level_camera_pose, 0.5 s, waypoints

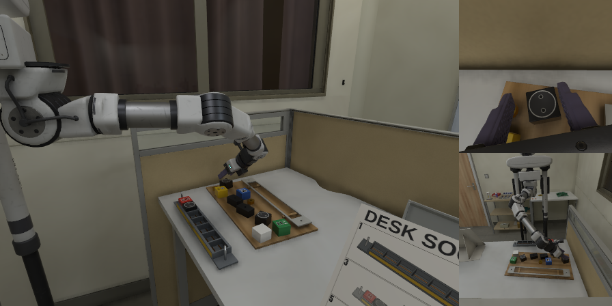R -19 407 1012, -54 66 53, 71 2 70, 54. Base. Camera 480, 0 29 96, 100 1 0
R495602503446566553571502570054 B500500500

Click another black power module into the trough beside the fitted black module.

R495609504447566553572502570054
